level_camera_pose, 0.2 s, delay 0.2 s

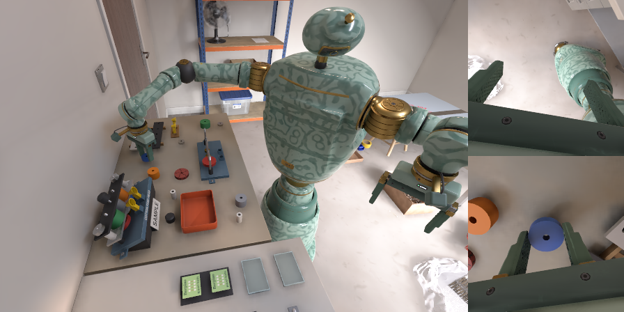R -349 587 713, -1 100 1, -83 -1 55, 44. L 408 441 334, 0 100 0, -73 0 69, 110. Base. Camera 1528, 1 63 77, 100 -2 0
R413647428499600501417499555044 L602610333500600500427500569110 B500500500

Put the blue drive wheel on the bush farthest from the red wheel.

R435637434500600502417499555038
